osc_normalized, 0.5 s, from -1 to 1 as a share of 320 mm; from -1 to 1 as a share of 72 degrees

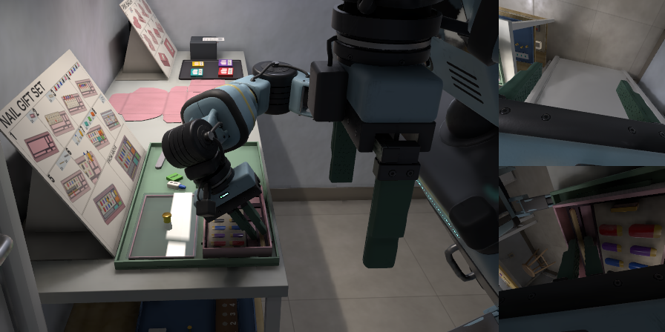R 438 -137 28, -54 -1 -84, 84 0 -54, 10. L 387 261 332, 0 0 -100, 0 100 0, 110. Base. Camera 494 582 536, -5 -88 -46, -100 5 2

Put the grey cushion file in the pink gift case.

[0.103, -0.151, 0.082, -0.005, -0.066, -0.005, 0.82, 0.000, 0.000, 0.000, 0.000, 0.000, 0.000, -1.00, 0.000, 0.000, 0.000]
